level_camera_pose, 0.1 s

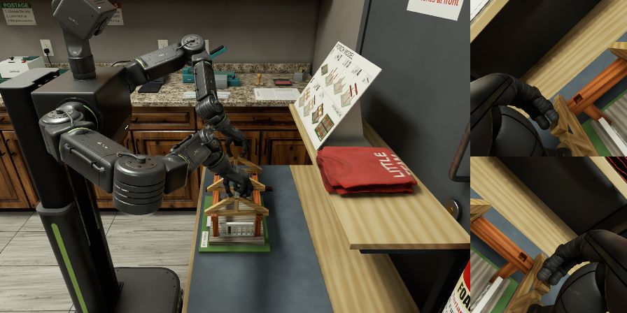R 8 581 789, 0 100 0, 100 0 1, 26, tips 12 20 104, 20 56 105, 5 61 105, -8 34 51, -18 33 47. L 6 580 1032, 0 100 0, -100 0 -1, 28, tips 13 -19 104, 20 -59 105, 5 -60 105, -8 -34 56, -18 -33 50. Base. Camera 812, 0 50 87, 100 0 0
R502645447500600500600500501026t500500500i500500500m500500500r500500500l500500500 L502645508500600500400500499028t500500500i500500500m500500500r500500500l500500500 B500500500

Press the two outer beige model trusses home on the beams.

R502647447500600500600500501011t502507499i499499500m500496500r500501499l500501499 L502646507500600500400500499013t499497500m500503500r500500499
